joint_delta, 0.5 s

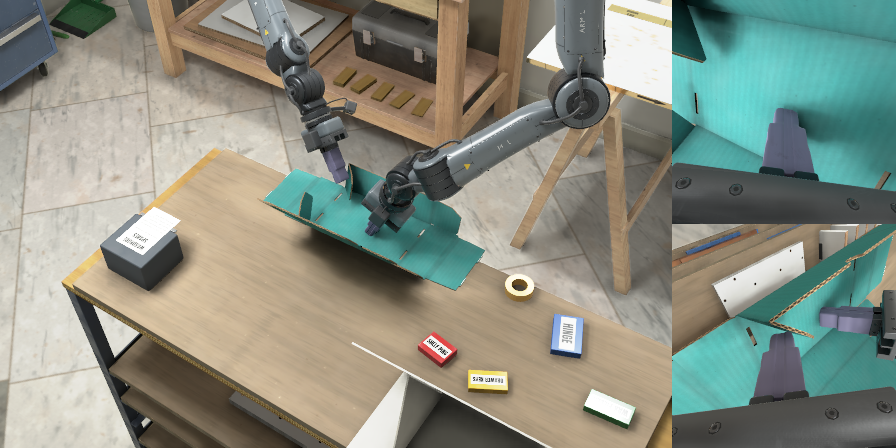R joints 6 48 -75 97 -3 -9 93, 242 -107 75, 27 62 -74, -2 77 64, 0. L joints 12 21 -58 76 -39 -32 94, 299 16 33, 1 -43 -90, -2 90 -43, 0. Torso joints 756. Base. Camera 1332 778 1380, -53 -45 -72, -59 80 -6

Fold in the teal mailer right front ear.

R515489500494486495510500 L501493493482512503488500 T499
